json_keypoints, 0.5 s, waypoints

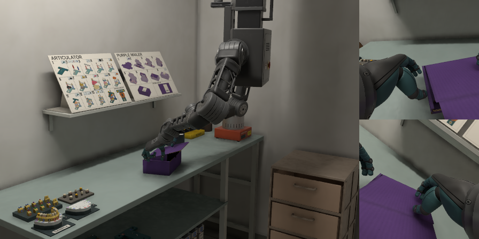R 401 51 125, 14 5 -99, 99 -10 14, 25, tips 15 26 124, 24 67 125, 6 67 125, -10 40 66. L 410 221 93, 5 -40 -92, -97 -22 4, 52, tips 15 -13 124, 24 -80 125, 6 -80 126, -10 -41 66. Base. Camera -300 1972 671, 31 -93 -20, -95 -32 0
{"right": {"points": [383.5, 45.5, 244.1, 378.5, 53.3, 122.4, 423.0, 48.8, 128.6], "thumb": [14.8, 26.5, 124.5], "index": [24.0, 66.6, 125.2], "middle": [6.1, 66.8, 125.4], "ring": [-10.1, 40.5, 65.5]}, "left": {"points": [404.1, 269.0, 203.4, 374.8, 213.4, 95.0, 444.9, 229.2, 91.8], "thumb": [14.8, -13.3, 124.3], "index": [23.5, -80.0, 125.0], "middle": [6.0, -80.5, 125.6], "ring": [-10.3, -40.5, 65.9]}, "base": [0.0, 0.0, 0.000]}

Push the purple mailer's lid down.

{"right": {"points": [383.3, 45.8, 243.7, 378.3, 53.6, 121.9, 423.2, 49.0, 128.3], "thumb": [15.8, 26.5, 124.5], "index": [23.2, 66.9, 125.2], "middle": [6.2, 67.4, 125.1], "ring": [-10.1, 40.5, 65.6]}, "left": {"points": [403.3, 250.2, 199.2, 371.7, 196.0, 90.7, 442.4, 208.7, 87.6], "thumb": [14.9, -12.7, 124.5], "middle": [6.0, -80.6, 125.6], "ring": [-10.3, -40.5, 66.0]}}
